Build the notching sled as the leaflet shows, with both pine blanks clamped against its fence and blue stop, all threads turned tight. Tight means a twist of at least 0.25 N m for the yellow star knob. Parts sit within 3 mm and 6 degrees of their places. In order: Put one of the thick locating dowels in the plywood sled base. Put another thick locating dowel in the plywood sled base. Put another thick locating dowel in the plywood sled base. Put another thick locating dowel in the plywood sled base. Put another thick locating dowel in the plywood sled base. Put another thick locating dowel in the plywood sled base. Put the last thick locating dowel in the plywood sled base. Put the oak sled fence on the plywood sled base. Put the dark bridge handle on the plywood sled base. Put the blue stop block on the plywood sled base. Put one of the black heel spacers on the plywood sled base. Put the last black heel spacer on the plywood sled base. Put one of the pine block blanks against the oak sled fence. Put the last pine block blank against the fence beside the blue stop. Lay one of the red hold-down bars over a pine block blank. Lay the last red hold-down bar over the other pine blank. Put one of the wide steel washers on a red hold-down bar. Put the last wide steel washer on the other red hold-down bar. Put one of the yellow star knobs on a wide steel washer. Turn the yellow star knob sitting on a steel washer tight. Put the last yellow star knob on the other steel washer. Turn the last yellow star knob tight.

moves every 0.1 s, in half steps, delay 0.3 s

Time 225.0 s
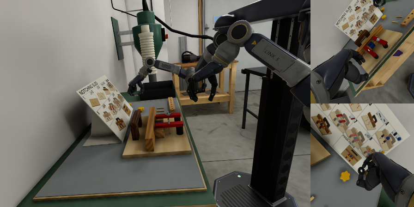C520 R460573501497600500405497468012t517527607i518564608m506545563r490543556l478542551e556556523 L536550396500600499594500466038t515480624i524427625m507427625r490460566l479461560e599545338

R559498383500464500500e498512478
R559498385498464498500e492508476
R559500385498464498500e488504476
R559498385500464500500
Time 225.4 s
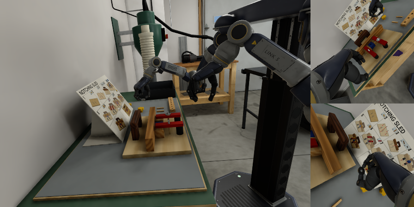C520 R472573478497600499417497445012t517527607i518564608m506545563r490543556l478542551e557559519 L536550396500600499594500466038t515480624i524427625m507427625r490460566l479461560e599545338

R559498385500462500500
R559498385498462500500
R557500389498464500500
R555502393500468500500e468488466
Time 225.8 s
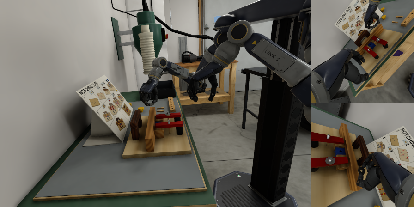C520 R485573452498600498435498424012t517527607i518564608m506545563r490543556l478542551e555560514 L536550396500600499594500466038t515480624i524427625m507427625r490460566l479461560e599545338

R549506404500470500500e470486468
R539512428498476500500e480492472
R526516452498484500500
R514514476
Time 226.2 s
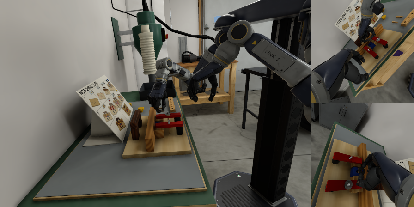C520 R497574427499600498458498409012t517527607i518564608m506545563r490543556l478542551e549559506 L536550396500600499594500466038t515480624i524427625m507427625r490460566l479461560e599545338

R506512492498498500500
hold
hold
hold
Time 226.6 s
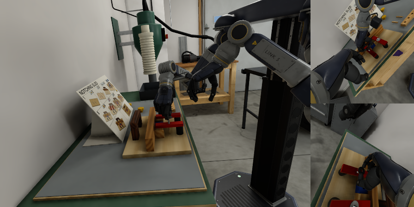C520 R503577415499600498471498404012t517527607i518564608m506545563r490543556l478542551e546558501 L536550396500600500594500466038t515480624i524427625m507427625r490460566l479461560e599545338

hold
Rt501509494i501491496
R500500504
hold
Rt500508496
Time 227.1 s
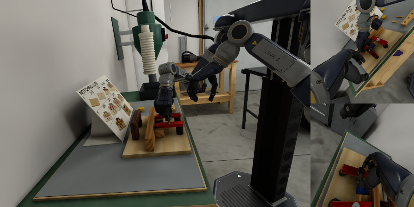C520 R503578415499600497471497404012t517527607i518564608m506545563r490543556l478542551e547558501 L536550396500600500594500466038t515480624i524427625m507427625r490460566l479461560e599545338

Rt500504497i501492497r500501499
Rt500502498i501494497
hold
Rr500500501
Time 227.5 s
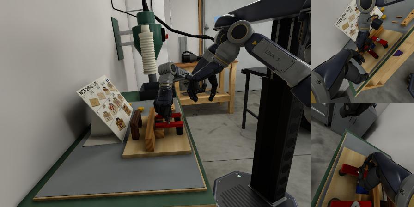C520 R503578415499600497471497404011t518529606i517565609m506545563r490543556l478542551e547558502 L536550396500600500594500466038t515480624i524427625m507427625r490460566l479461560e599545338

hold
hold
hold
hold
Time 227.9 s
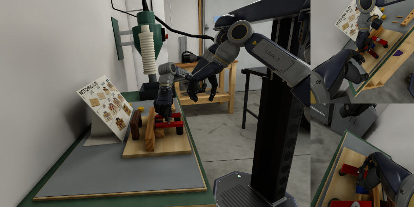C520 R503578415499600497471497404011t518529606i517565609m506545563r490543556l478542551e547558502 L536550396500600500594500466038t515480624i524427625m507427625r490460566l479461560e599545338

hold
R502500500
R502502500
hold
R502502500
R502504500
R502504502
R502504502
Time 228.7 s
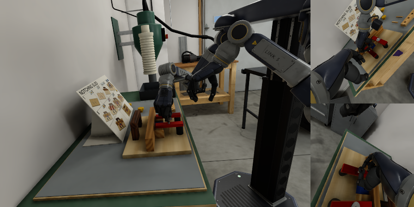C520 R503578415499600497471497404011t518529606i517565609m506545563r490543557l478542551e547558502 L536550396500600500594500466038t515480624i524427625m507427625r490460566l479461560e599545338

R502508502
R502512502502500500500t499503499i502492497
R502514502t499503499i502491496
R502498502500500500500t499504499i502490495r500500499
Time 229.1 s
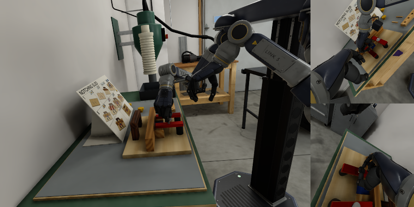C520 R503579415499600497471497404011t518529606i517565609m506545563r490543557l478542551e548559502 L536550396500600500594500466038t515480624i524427625m507427625r490460566l479461560e599545338

hold
hold
hold
hold
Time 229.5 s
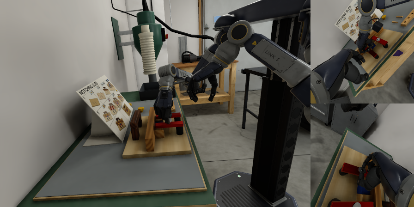C520 R503580415499600498471497404010t517530605i518564609m506545563r490543556l478542551e548559501 L536550396500600500594500466038t515480624i524427625m507427625r490460566l479461560e599546338

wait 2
R504498502i502489495
Ri502489494
R504500502t500504499i502488494
R504504502
R504506502
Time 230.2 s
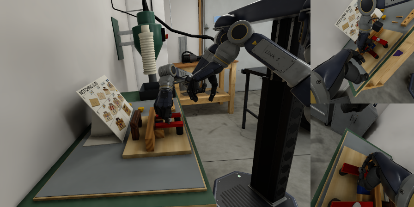C520 R503580415499600497471497404009t517530605i518565609m506545563r490543556l478542551e548559501 L536550396500600500594500466038t515480624i524427625m507427625r490460566l479461560e599545338

R504508502
R504510502
R504512502
hold
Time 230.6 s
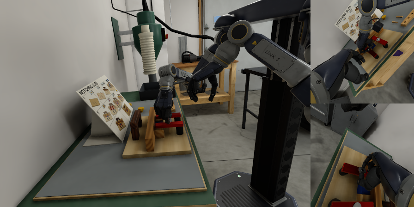C520 R503580415499600497471497404009t517530605i518565609m506545563r490543556l478542551e548559501 L536550396500600500594500466038t515480624i524427625m507427625r490460566l479461560e599545338

hold
R504508502t500503499i501491495
R504506502t500501500i500497499
Rt500499500i500501500
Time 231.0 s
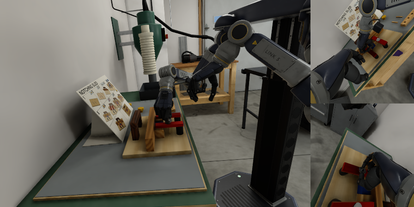C520 R503581415499600497471496404009t517530605i518564609m506545563r490543556l478542551e549560502 L536550396500600499594500466038t515480624i524427625m507427625r490460566l479461560e599545338

Rt500497501i500502500
R504504500t499496501i500503500
Rt499495500i500504500
Rt499493501i499508499m500499505r500498504l501498502
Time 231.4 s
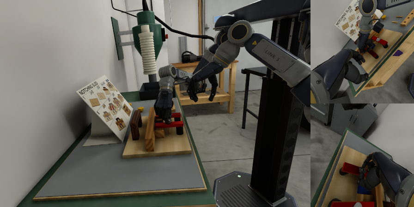C520 R503581415499600497471497404010t517530605i518565609m506545563r490543556l478542551e549560502 L536550396500600500594500466038t515480624i524427625m507427625r490460566l479461560e599546338

Ri499505499m500498507r500499504l500499503
Rt501497501m500498508r500498507l501498506
Rm500500506l500499503
Rm500501504r499500503
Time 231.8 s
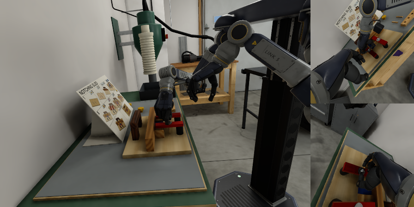C520 R503582415499600497471497404018t516524605i518570608m506545564r490542557l479542551e549560501 L536550396500600500594500466038t515480624i524427625m507427625r490460566l479461560e599545338

Rr500500502l500500502
R502492502r500500502
R500482504m500500501
R494472514r500500502l500500502
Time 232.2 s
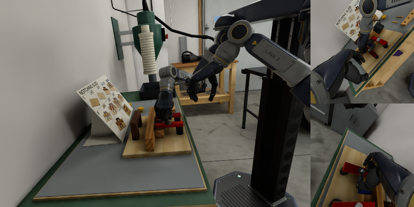C520 R503582415499600497471497404022t517521606i517573608m506543573r490541563l479540556e549560501 L536550396500600499594500466038t515480624i524427625m507427625r490460566l479461560e599545338

R490466528502500500500
R482466544
R477470554502500500500
R482482548504500498500
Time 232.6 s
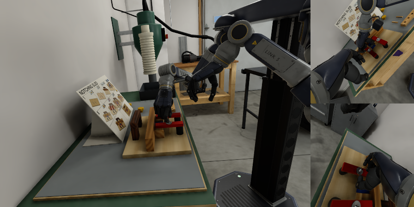C520 R502578416499600497471497404022t517521606i517573608m506544574r490541565l479540558e548559502 L536550396500600500594500466038t515480624i524427625m507427625r490460566l479461560e599545338

R486490534
R492496518
hold
hold
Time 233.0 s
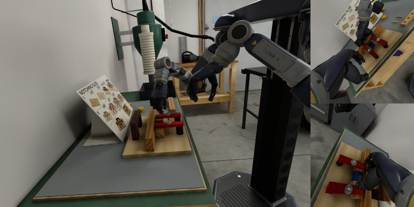C520 R498573427500600499471499404022t517521606i517573608m506544574r490541566l478540559e546556506 L536550396500600499594500466038t515480624i524427625m507427625r490460566l479461560e599545338

hold
hold
hold
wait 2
Rt500499501i500501502
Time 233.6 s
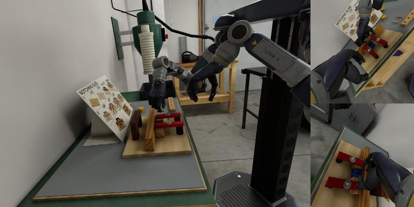C520 R497572429500600500471500404022t517521606i517573608m506544574r490541566l478540559e546556507 L536550396500600499594500466038t515480624i524427625m507427625r490460566l479461560e599545338

Rt500495508i498507510
Rt502484516i497519516
Rt501474515i499525513
Rt498473508i501520506
Rt499483502
Rt498494499i501505499
Rt499498499i500503499
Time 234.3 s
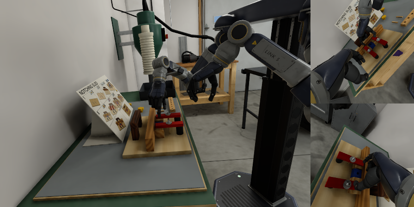C520 R497572429500600500471500404055t518500623i514597624m506544574r490541566l478540559e546556507 L536550396500600499594500466038t515480624i524427625m507427625r490460566l479461560e599545338

hold
hold
hold
hold
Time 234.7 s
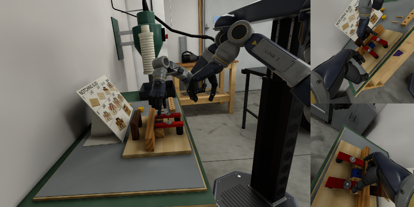C520 R497572429500600500471500404072t515488623i515606624m506544574r490541566l478540559e546556507 L536550396500600499594500466038t515480624i524427625m507427625r490460566l479461560e599545338

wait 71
Rt500504502i500497501
R498500512t500512502i500485502
R490500528t500514501i500483501
R479498552500504500500i500486500e506496524
R469498574500506500500t500506500i500489500e508494532
R459498592500506500500i500494500e510494534
R451498606500506500500t500502498i500494500e510490536
